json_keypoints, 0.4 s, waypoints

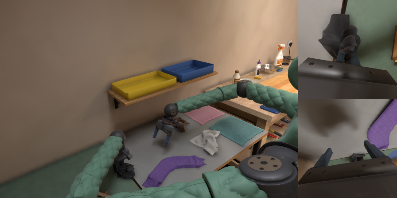R 760 87 79, 1 47 -88, -100 3 0, 100. L 753 379 27, 0 6 -100, -3 100 6, 15. Camera -49 678 856, 75 -50 -43, -57 -82 -6
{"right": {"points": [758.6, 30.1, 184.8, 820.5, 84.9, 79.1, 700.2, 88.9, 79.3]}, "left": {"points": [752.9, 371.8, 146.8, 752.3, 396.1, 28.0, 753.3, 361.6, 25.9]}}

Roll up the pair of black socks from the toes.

{"right": {"points": [758.7, 30.0, 184.7, 820.5, 84.9, 78.9, 700.2, 88.9, 79.2]}, "left": {"points": [756.1, 386.9, 144.6, 755.2, 410.6, 26.2, 756.2, 383.4, 23.9]}}
